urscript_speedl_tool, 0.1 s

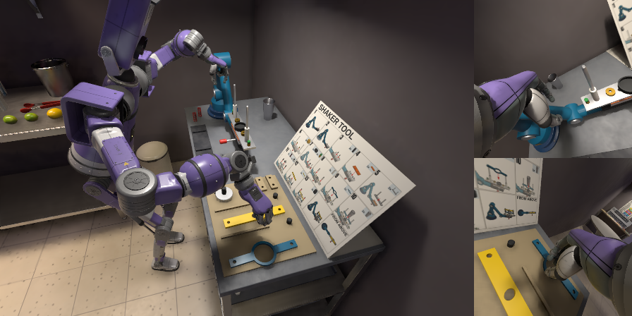R 75 689 485, 3 100 -2, 69 -4 -72, 14, tips 15 33 125, 24 64 126, 6 60 125, -10 41 66. L -89 488 1143, 0 100 0, -91 0 -41, 20, tips 15 -23 124, 15 -71 126, 6 -43 74, -10 -41 66. Base. Camera 796, -1 65 76, 100 1 0

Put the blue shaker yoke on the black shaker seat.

speedl(in_tool([-0.059, 0.097, 0.049, 0.00, -0.02, 0.58]), a=5) # right
rq_move(137) # right
set_thumb([0.004, -0.054, 0.005]) # right
set_index([-0.001, 0.056, 0.003]) # right
set_middle([0.000, 0.059, 0.001]) # right
set_ring([0.000, 0.000, 0.000]) # right
speedl(in_tool([0.000, 0.000, 0.000, 0.00, 0.00, 0.00]), a=5) # left
rq_move(203) # left
set_thumb([0.000, 0.000, 0.000]) # left
set_index([0.000, 0.000, 0.000]) # left
set_middle([0.000, 0.000, 0.000]) # left
set_ring([0.000, 0.000, 0.000]) # left
set_base([0.000, 0.000, 0.00])
